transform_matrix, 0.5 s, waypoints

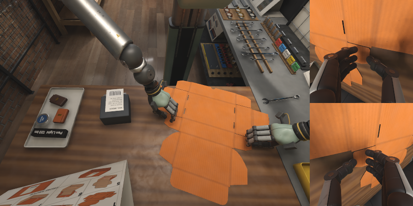R 532 -184 27, 30 42 -86, 25 83 49, 20, tips 0 -20 145, 23 18 146, 0 18 146, -23 18 146. L 666 151 28, -7 -49 -87, 38 79 -48, 20, tips 0 21 145, 23 -17 147, 0 -17 147, -23 -18 146. Base. Camera 814 -270 612, -52 4 -86, 6 100 2
right matrix: -0.920 0.249 0.304 0.532 0.363 0.833 0.417 -0.184 -0.150 0.494 -0.856 0.027; gripper: 0.020; thumb: 0.000 -0.020 0.145; index: 0.023 0.018 0.146; middle: 0.000 0.018 0.146; ring: -0.023 0.018 0.146
left matrix: -0.921 0.383 -0.070 0.666 0.365 0.789 -0.494 0.151 -0.134 -0.481 -0.866 0.028; gripper: 0.020; thumb: 0.000 0.021 0.145; index: 0.023 -0.017 0.147; middle: 0.000 -0.017 0.147; ring: -0.023 -0.018 0.146
base: 0.000 0.000 0.000

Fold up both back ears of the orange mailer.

right matrix: -0.920 0.249 0.304 0.535 0.364 0.832 0.419 -0.177 -0.148 0.496 -0.856 0.026; gripper: 0.022; thumb: 0.000 -0.022 0.146
left matrix: -0.921 0.381 -0.075 0.661 0.366 0.786 -0.498 0.143 -0.131 -0.486 -0.864 0.025; gripper: 0.022; thumb: 0.000 0.022 0.146; index: 0.023 -0.018 0.147; middle: 0.000 -0.018 0.147; ring: -0.023 -0.019 0.147
